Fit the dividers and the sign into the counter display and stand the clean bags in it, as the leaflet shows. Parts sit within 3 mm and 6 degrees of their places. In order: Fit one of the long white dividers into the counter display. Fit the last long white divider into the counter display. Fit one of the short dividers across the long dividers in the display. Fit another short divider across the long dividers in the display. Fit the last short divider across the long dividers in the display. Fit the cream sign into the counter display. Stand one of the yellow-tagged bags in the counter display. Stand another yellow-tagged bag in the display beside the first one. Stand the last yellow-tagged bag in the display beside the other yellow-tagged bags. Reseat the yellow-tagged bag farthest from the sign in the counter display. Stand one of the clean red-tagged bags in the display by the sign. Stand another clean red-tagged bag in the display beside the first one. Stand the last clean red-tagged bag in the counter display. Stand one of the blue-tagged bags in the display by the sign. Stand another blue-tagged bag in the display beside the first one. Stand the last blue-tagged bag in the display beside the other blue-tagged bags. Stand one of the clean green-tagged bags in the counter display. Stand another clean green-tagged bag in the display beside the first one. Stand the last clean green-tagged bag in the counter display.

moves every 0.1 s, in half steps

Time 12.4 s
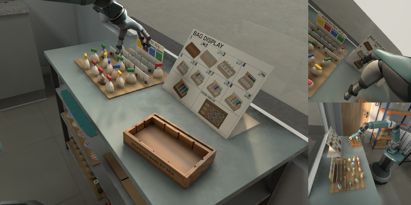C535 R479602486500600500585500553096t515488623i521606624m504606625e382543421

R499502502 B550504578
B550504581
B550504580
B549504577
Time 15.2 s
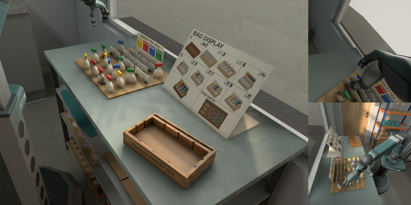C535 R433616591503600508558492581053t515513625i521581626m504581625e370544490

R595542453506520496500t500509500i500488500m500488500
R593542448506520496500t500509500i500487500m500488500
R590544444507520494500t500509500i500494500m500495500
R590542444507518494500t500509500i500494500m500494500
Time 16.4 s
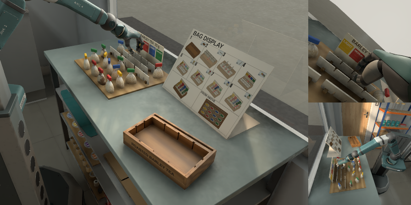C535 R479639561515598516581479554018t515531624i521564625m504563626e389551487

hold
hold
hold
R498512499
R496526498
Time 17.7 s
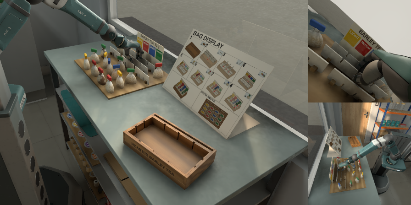C535 R479651560515598516581479554018t515530624i521564625m504563626e392555490

hold
Rt500505500i500494500m500494500
Rt500505500i500494500m500494500
Rt500505500i500494500m500494500
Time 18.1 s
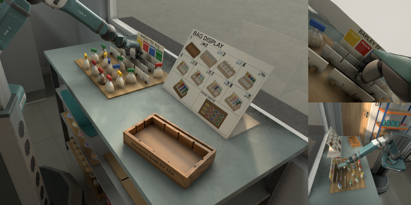C535 R479651560515598516581479554007t515535624i521558626m504557626e392555490

Rt500505500i500494500m500494500
Rt500505500i500495500
Rt500504499i500497499m500498499
Rt501507497i499496498m500498498
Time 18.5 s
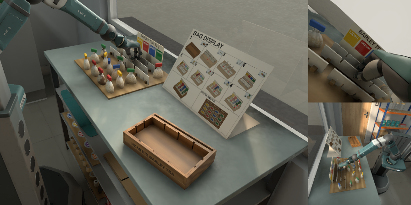C535 R479651560515598516581478554000t515538625i521553627m504553627e392555490

Ri499496498
Ri500499498
R500498500
R500484500
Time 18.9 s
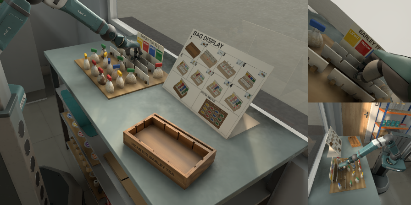C535 R479651560515598516581479554000t515538624i521552626m504552625e392555489

R500468500
R500456500
R499446502500500500500
R498430504497498501500
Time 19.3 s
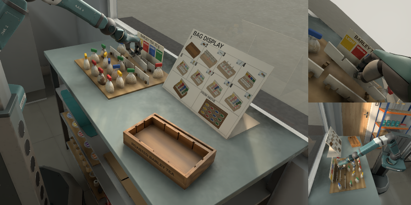C535 R479642560515598516581479554000t515539624i521554625m504553625e389552487

R500416506496496500500
R501412507496496500500
R501416509496496500500
R499434508496496500500
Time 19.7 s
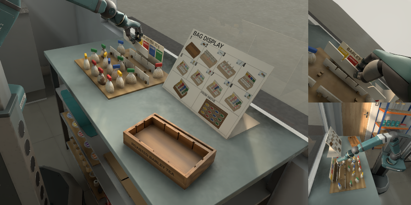C535 R479624562514598514580480557000t515539624i521554625m504553625e385548484

R500458504496496500500
R501480503
hold
hold
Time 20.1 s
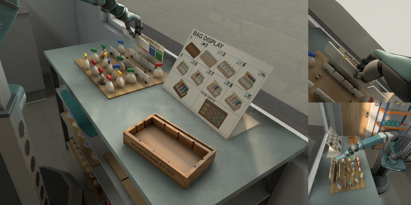C535 R479618562514598512579482559000t515539624i521554625m504553625e384547484

hold
B499500500
B494500500
B488500501
B482500503
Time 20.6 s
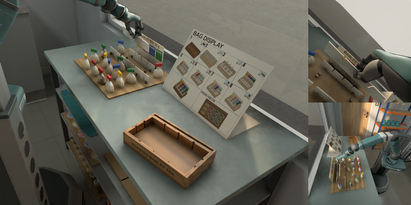C535 R480619560514598512579482559000t515539624i521554625m504553625e384547482

B476500505
B469500506
B463500506
B458500507
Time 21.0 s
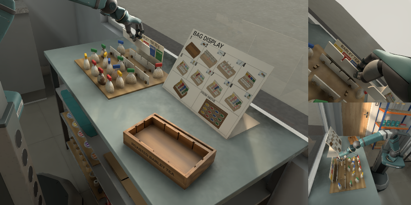C535 R480619551514598512578482560000t515539624i521554625m504553625e386547470

R500498500 B453499507
B448499508
B443500506
B440500506
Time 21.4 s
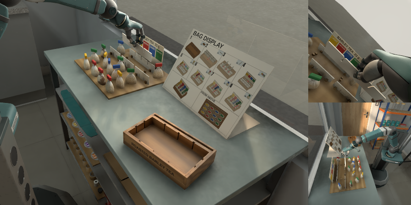C535 R483618530514598512577482561000t515539624i521554625m504553625e390547449

B436499508
B433499509
B430499508
B429499508
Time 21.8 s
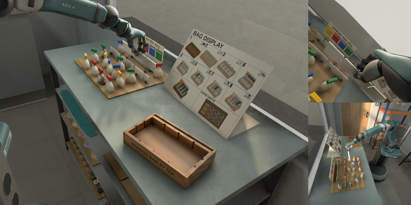C535 R486618505513598513575482563000t515539624i521554625m504553625e396547422

B427499508
B426499508
B426499508
B426499508
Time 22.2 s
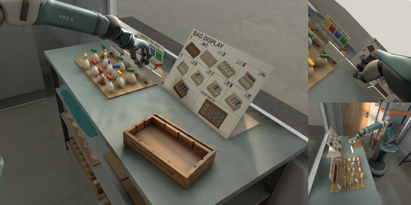C535 R491618478513598513573482565000t515539624i521554625m504553625e403547392

B427500508
B428500508
B430499509
B432499510
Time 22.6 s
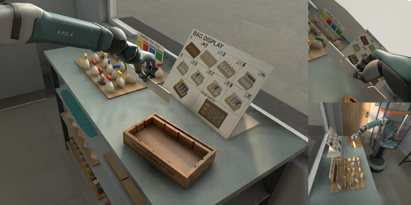C535 R496618451513598513572482567000t515539624i521554625m504553625e411547363

B436499507
B439500506
B443500506
Rt499506498 B447500507
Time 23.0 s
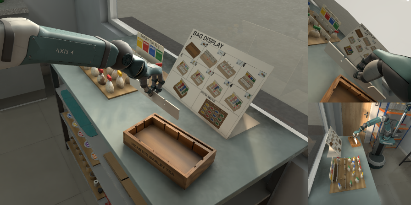C535 R501618431512598514570482569000t515539624i521554625m504553625e418547338

B452499507
B457500506
B462500504
B468500504
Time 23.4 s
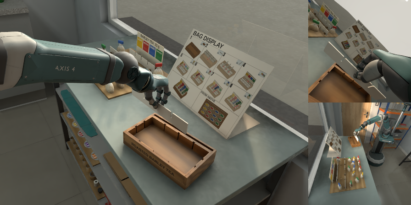C535 R505618414512598514569482570000t515539624i521554625m504553625e423547321

B474500504
B480500502
B486500502
B493500501
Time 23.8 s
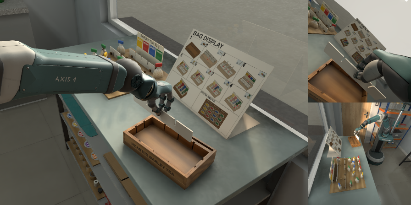C535 R508618404512598514568482571000t515539624i521554625m504553625e426547313

hold
hold
hold
hold
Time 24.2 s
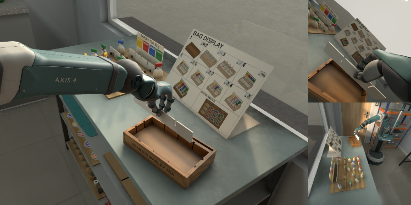C535 R508618404512598514568482571000t515539624i521554625m504553625e426547312

R503514497496498498500
R508530492492496499500
R514548488487494499500
R515556485486492498500
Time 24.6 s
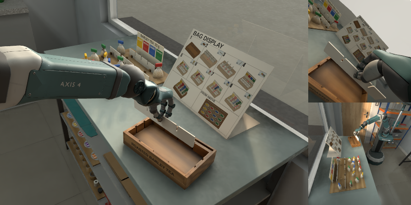C535 R509624403512599509566485573000t515539624i521554625m504553625e428549314

R514548486487494499500
R511534489491496501500t501506498m500497498
R504516495
R501506498
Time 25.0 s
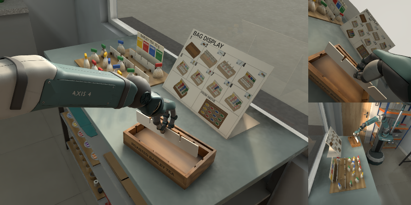C535 R512632400512599503564490577000t515539624i521554625m504552625e431552316

hold
hold
R497514501496496498500
R497526503494494498500
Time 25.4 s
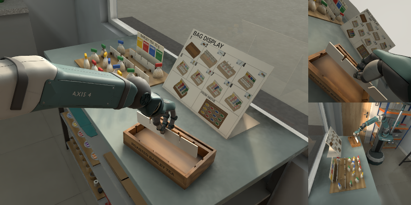C535 R511633400513599502563491577000t515539624i521554625m504552625e431552316

R497528503496496498500
R498524499
R501522498
R500524500
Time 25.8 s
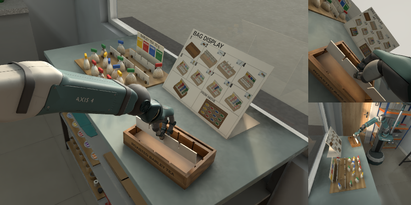C535 R511639400513599501561491579000t515539624i521554625m504552625e433553317

R499524502
R499522502
R497522501
R500522500
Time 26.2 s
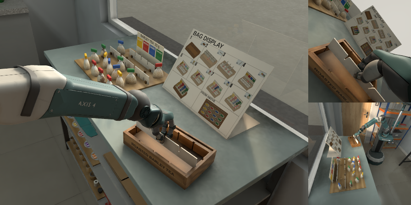C535 R511642400513599501561491579000t515539624i521554625m504552624e434555318

hold
hold
hold
R500508500i499496499m501499500
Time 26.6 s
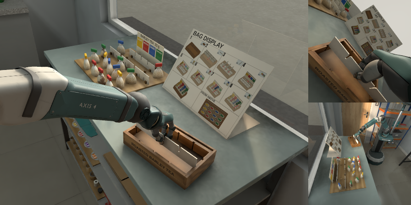C535 R511644400513599501561491579000t515539624i521554625m504552624e434555318

R500514500
R500518500
R500518500
R501516498
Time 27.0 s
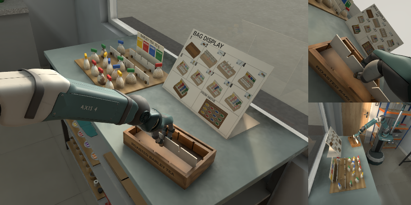C535 R511646400513599501561491579000t515539624i521554625m505553625e434556319

R501516498
R501516498
R500514500
hold
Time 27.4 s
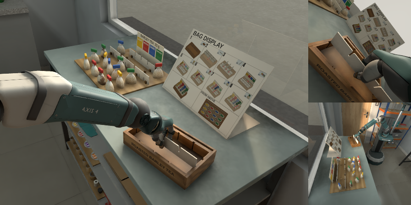C535 R512648400513599501561491579000t515540624i521554625m505553625e435556319

hold
R500500500
hold
hold
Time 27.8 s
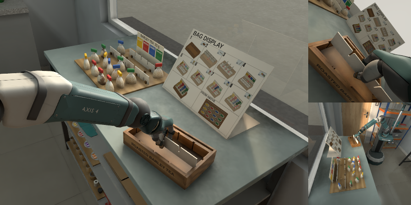C535 R512648400513599501561491579000t515539624i521554625m505553625e435556319

hold
hold
R500500500
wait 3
Rt500503499i500497499
Rt500501500i500499500m500499500
Rt500498500i500502500m500502500
Rt500496500i500504500m500504500
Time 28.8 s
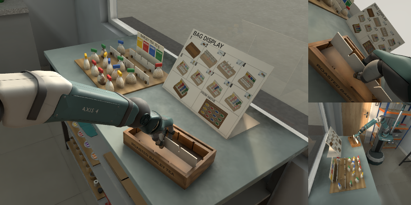C535 R512648400513599501561491579001t515538624i521555626m505553626e435556319

Rt500493500i500508500m500509500
Ri500507500
Rt500497500i500504500m500505500
hold
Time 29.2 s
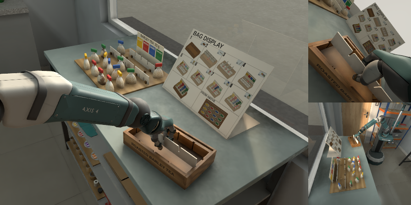C535 R512648400513599501561491579015t515532624i521562626m505562625e435556319

R500494500
R500480500t500499501
R498468499
R498462499
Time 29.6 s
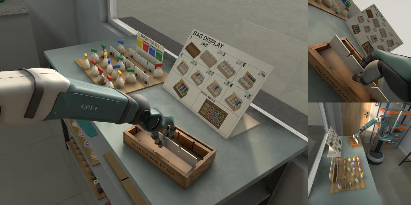C535 R511644400513599501561491579015t515532625i521562626m505562625e434555318

R500466500
R500482500
hold
hold
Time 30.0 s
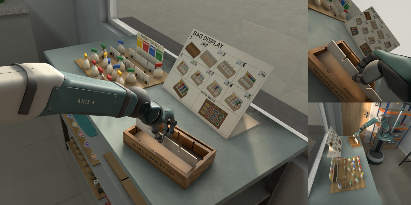C535 R511640400513599501561491579015t515531625i521562626m505562625e433554317

R501478498t500499500i500501500m499501500
R501456498
R501448498
R501456498
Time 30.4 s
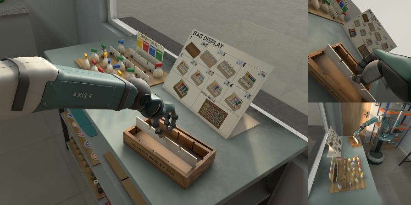C535 R512632400513599501561491579017t515531625i521563626m504563625e431552316

R501474498
hold
hold
hold
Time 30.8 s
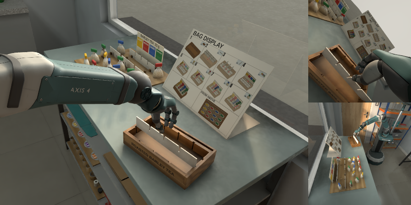C535 R512629400513599500561491579017t515530625i521563626m504563625e431551315

R500516500
R502532501
R502542501
R501542498
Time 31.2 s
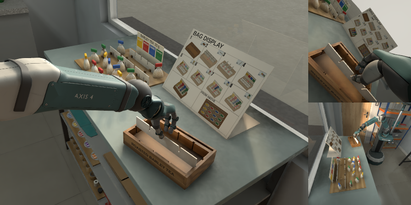C535 R512636400513599500561491578017t515530625i521563626m504563625e432552316

R501534498
R500524500
hold
hold
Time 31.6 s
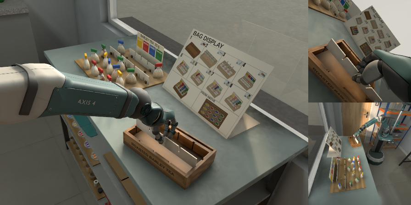C535 R512640399513599500561491578017t515530625i521563626m504563625e433554317

R500500500t500507500i500494500m500495500
hold
R500500500i500494500m500495500
Rt500506500i500493500m500495500
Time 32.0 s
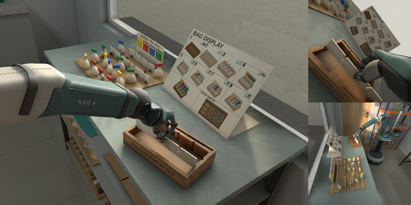C535 R512640399513599500561491578005t515537625i521557626m504558625e433554317

Rt500506500i500494500m500495500
Rt500506500i500494500m500494500
Rt500504499m500499500
Rt500508497i500494497m501500499
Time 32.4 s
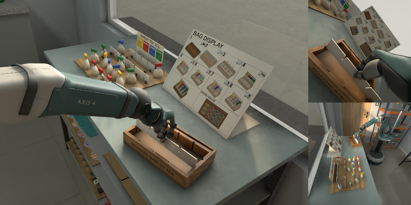C535 R512640399513599500561491578000t515539626i521554627m504553626e433554317

Rt501510496i500494497m501500498
hold
Rt501510497i500496498
Ri500497498
hold
R500498500
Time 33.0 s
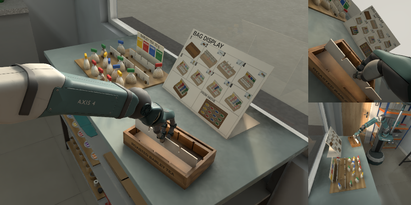C535 R512640399513599500561491578000t516538625i521552626m505553624e433554317

R500488500
R499478502
R499472502
R499472502
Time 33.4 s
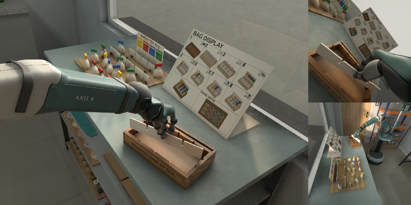C535 R512635400513599501561491578000t515538625i521551626m505555624e432553316

R500470500
R498470499
R500468500
R500468500
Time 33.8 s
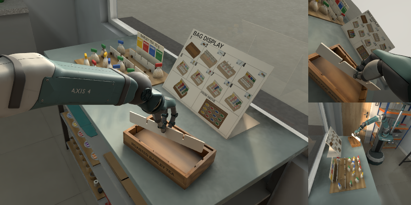C535 R512629400513599501561491578000t515538625i521551626m505555624e431551315

R500480500
hold
R500498500
Rt502510497i499499499m500497499
hold
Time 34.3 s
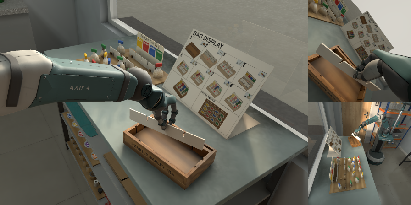C535 R512627399513599500561491578000t515538625i521551626m505554624e430551315

hold
B504500499
B514500498
B529500496
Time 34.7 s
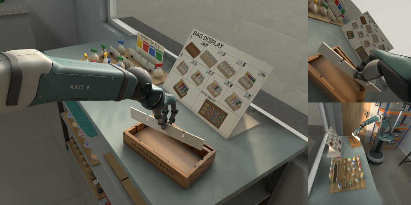C535 R512627401513599501562491578000t515538625i521551626m504554624e430551317

B543500494
B552500493
B557500492
B557499491
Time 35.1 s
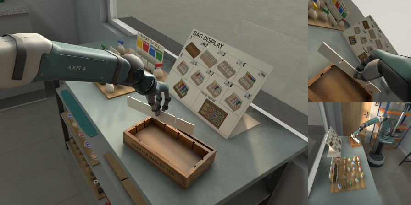C535 R507627419513599500563491577000t515538625i521551626m504554624e424551336

B554499491
B545500495
Rt503510496 B532500498
B517500498
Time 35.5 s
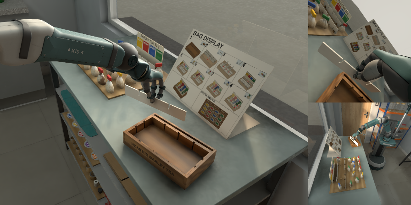C535 R503627435513599500564492576000t515538625i521551626m504554624e418551354

hold
hold
hold
hold
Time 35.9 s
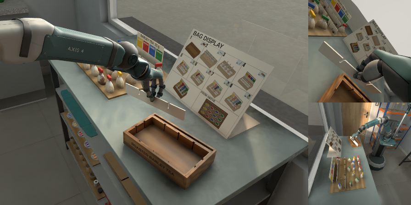C535 R503627436513599500565491576000t515538625i521551626m504553624e418551355

R506502485500502500500
R513504464500506500500
R520506441499510502500
R525510424499512502500
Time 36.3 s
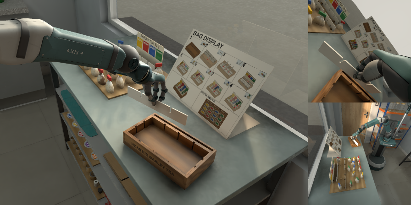C535 R505628429513599499568492573000t515538625i521551626m504553624e418549352

R525512413499514502500
R525510409499514502500
R521512407497514501500
R519512413497514501500
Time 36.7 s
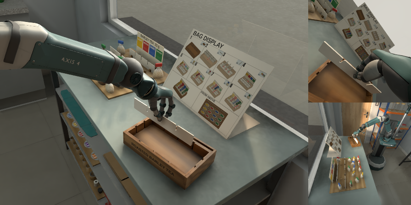C535 R510630413512599497574493566000t515538625i521551626m504553624e417546345

R513508432499512502500
R508504454499508502500
R506502476
hold
